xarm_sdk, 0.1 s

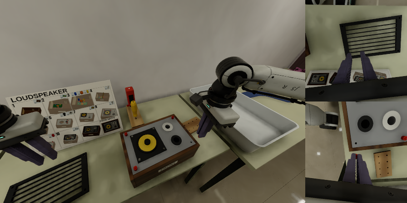R 349 -256 944, 0 -1 -100, 100 -4 0, 5. L 360 299 950, 0 0 -100, -33 95 0, 24. Base. Camera 154 -16 1305, 76 -15 -63, -19 -98 0
right.set_servo_cartesian([348.9, -255.7, 943.6, -179.9, 0.6, 87.7])
right.set_gripper_position(30)
left.set_servo_cartesian([359.8, 298.8, 949.9, 179.9, 0.0, -161.0])
left.set_gripper_position(162)
base.move(0.0, 0.0, 0.0)

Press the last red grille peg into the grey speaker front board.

right.set_servo_cartesian([344.9, -229.5, 936.6, -179.9, 0.1, 87.9])
right.set_gripper_position(1)
left.set_servo_cartesian([359.6, 298.6, 949.6, 179.9, 0.0, -161.0])
base.move(0.0, 0.1, 0.0)
